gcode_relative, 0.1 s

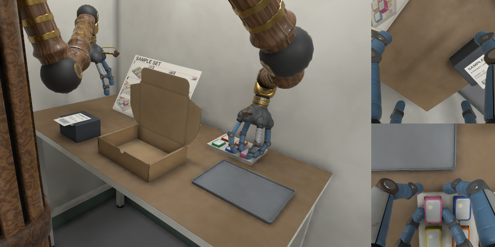R 678 -225 839, -28 0 -96, 70 69 -20, 58, tips 0 -40 179, 40 0 179, -1 38 178, -38 0 178. L 476 439 967, 0 0 -100, 0 -100 0, 195, tips 0 110 179, 110 0 179, 0 -110 179, -110 0 179. Base. Camera -220 -588 1319, 75 54 -38, 61 -78 9

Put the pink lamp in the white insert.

T1 G91 G1 X-0.5 Y0.2 Z0.3 A0.0 B0.0 C0.0 S62.3
T1 M100 (thumb) 0.0 -1.3 0.0
T1 M100 (index) 1.1 0.0 -0.4
T1 M100 (middle) 0.3 1.6 0.5
T1 M100 (ring) -2.3 0.0 0.4
